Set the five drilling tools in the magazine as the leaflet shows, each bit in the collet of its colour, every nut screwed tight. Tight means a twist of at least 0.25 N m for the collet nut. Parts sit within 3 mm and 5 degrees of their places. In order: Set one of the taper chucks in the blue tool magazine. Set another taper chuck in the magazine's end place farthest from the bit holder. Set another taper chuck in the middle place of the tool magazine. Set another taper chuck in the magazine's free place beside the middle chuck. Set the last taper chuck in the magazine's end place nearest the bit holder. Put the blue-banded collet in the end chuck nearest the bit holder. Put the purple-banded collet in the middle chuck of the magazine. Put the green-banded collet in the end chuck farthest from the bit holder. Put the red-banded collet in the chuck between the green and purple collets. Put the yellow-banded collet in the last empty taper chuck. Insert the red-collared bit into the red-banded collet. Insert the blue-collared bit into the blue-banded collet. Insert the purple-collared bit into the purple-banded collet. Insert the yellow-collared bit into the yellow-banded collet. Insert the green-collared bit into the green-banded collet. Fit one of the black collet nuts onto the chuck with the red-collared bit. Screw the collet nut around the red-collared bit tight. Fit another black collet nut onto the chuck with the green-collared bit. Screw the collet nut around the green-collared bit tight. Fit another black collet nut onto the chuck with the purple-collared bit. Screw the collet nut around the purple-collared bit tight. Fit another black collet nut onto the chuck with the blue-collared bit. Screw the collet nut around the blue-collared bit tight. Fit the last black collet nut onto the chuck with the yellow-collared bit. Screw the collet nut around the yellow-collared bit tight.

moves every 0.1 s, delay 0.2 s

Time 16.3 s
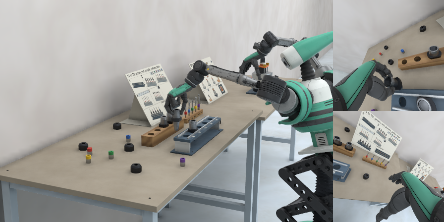C514 R609605848500600500429500570096t515488623i521606624m504606625r487607622l472604602e688574889 L514626753499600500600501501023t515473624i524434626m505436625r490459557l478459552e603591697

L511505495
L504501498500499499500
hold
hold
hold
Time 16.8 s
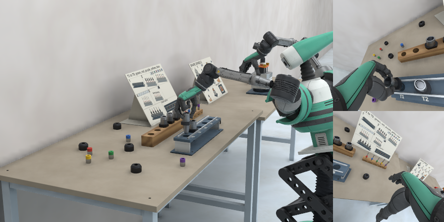C514 R609605848500600500429500570096t515488623i521606624m504606625r487607622l472604602e688574889 L524629747500600500600500502023t515473624i524434626m505436625r490457556l478458551e615589693

hold
hold
L500497500
hold
hold
